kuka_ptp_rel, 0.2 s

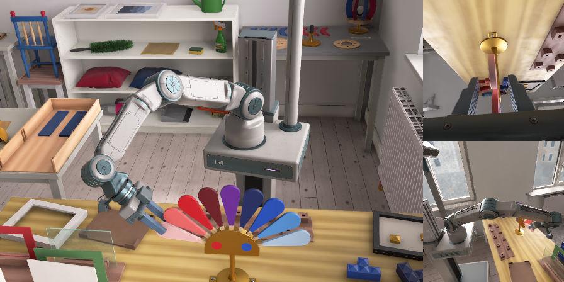R joints 34 60 35 57 11 86 -113, 670 -66 201, -13 68 -72, -98 -19 0, 40. Torso joints 535. Base. Camera 1543 388 1025, -81 -28 -51, -31 95 -4

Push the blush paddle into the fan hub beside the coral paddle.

PTP_REL {A1 0.38, A2 -0.63, A3 0.13, A4 -4.98, A5 0.07, A6 5.50, A7 1.01}
GRIP(53.1)
